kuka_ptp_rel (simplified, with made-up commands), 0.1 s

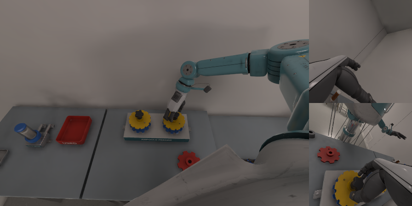R joints 72 59 -101 89 114 -58 -91, 379 -301 991, 4 -12 -99, -29 95 -12, 50, tips 15 14 124, 21 79 125, 4 79 125. L joints -34 16 11 113 44 28 56, 364 375 1142, 92 -36 13, -31 -90 -29, 96, tips 15 12 123, 21 -106 124, 4 -106 125. Torso joints 496. Base. Head -28 51. Camera 89 -36 1548, 56 -30 -78, -47 -88 0

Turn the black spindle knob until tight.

R: PTP_REL {A1 1.51, A2 -2.79, A3 -1.52, A4 -2.16, A5 -0.54, A6 -5.19, A7 -9.43}
R: GRIP(50.2)
L: PTP_REL {A1 -0.02, A2 -0.06, A3 0.10, A4 0.21, A5 0.06, A6 -0.19, A7 -0.08}
SET_torso({t1 -0.9})
